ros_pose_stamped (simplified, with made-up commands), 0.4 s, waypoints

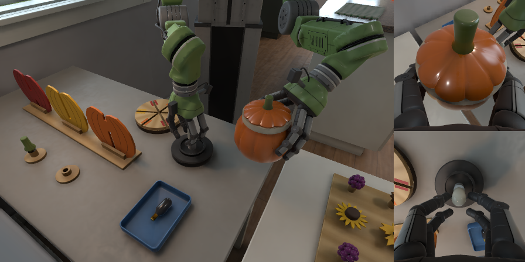R 439 -110 83, 0 0 -100, 64 77 0, 31, tips 18 -24 147, 18 24 146, -18 21 145, -18 -21 146. L 510 89 172, 29 -63 -72, -90 -43 0, 122, tips 19 70 147, 18 -68 147, -18 -67 147, -18 68 147. Base. Camera 923 -36 528, -75 -7 -66, -9 100 0
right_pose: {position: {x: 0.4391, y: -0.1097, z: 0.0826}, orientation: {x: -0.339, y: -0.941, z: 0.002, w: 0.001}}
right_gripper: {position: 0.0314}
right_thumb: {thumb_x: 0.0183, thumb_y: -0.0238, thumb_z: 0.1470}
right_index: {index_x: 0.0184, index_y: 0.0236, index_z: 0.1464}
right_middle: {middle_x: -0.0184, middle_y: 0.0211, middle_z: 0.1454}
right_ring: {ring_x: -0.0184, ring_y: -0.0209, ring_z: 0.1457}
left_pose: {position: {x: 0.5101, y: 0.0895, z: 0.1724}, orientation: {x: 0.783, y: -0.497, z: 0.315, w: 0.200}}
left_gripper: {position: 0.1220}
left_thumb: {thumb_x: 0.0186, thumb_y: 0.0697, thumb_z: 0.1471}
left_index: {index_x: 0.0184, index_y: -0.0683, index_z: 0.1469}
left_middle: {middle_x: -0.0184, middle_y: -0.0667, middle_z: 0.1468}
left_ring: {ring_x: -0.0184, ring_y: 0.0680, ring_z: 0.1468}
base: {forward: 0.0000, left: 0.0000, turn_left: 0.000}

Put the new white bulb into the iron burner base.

right_pose: {position: {x: 0.4423, y: -0.0949, z: 0.0826}, orientation: {x: 0.106, y: -0.994, z: 0.000, w: -0.001}}
right_gripper: {position: 0.0313}
right_thumb: {thumb_x: 0.0183, thumb_y: -0.0234, thumb_z: 0.1471}
right_index: {index_x: 0.0184, index_y: 0.0235, index_z: 0.1465}
right_middle: {middle_x: -0.0184, middle_y: 0.0230, middle_z: 0.1469}
right_ring: {ring_x: -0.0184, ring_y: -0.0223, ring_z: 0.1460}
left_pose: {position: {x: 0.5096, y: 0.0897, z: 0.1740}, orientation: {x: 0.783, y: -0.497, z: 0.316, w: 0.200}}
left_gripper: {position: 0.1070}
left_thumb: {thumb_x: 0.0164, thumb_y: 0.0505, thumb_z: 0.1512}
left_index: {index_x: 0.0224, index_y: -0.0203, index_z: 0.1489}
left_middle: {middle_x: -0.0144, middle_y: -0.0306, middle_z: 0.1498}
left_ring: {ring_x: -0.0154, ring_y: 0.0170, ring_z: 0.1478}
base: {forward: 0.0001, left: 0.0001, turn_left: 0.000}
